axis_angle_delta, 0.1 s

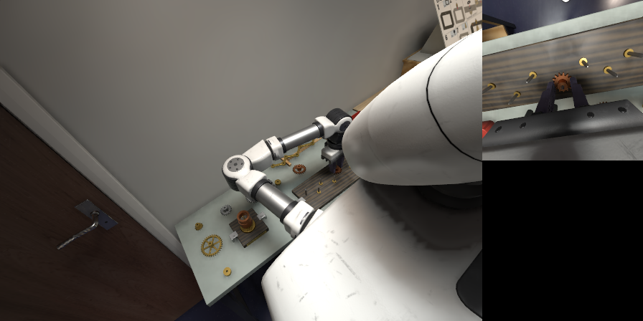R 520 -304 43, -1 0 -100, 5 100 0, 29. Base. Camera 148 202 746, 68 -26 -68, -56 -79 -26

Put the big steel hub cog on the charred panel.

position: 0.1 0.2 1.9
